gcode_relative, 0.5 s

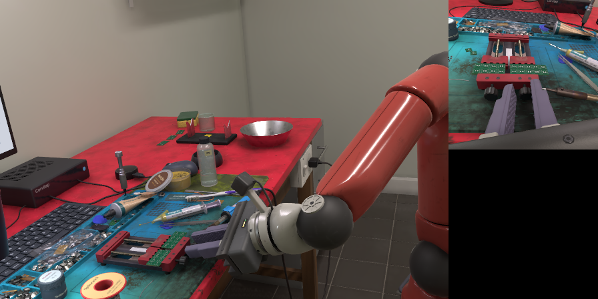R 432 299 25, 94 -6 -32, 4 -95 30, 20. Camera 101 863 402, 40 -86 -32, -91 -39 -10

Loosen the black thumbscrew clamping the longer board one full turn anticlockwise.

G91 G1 X-0.1 Y-8.6 Z-0.9 A45.4 B1.8 C1.0 S19.7
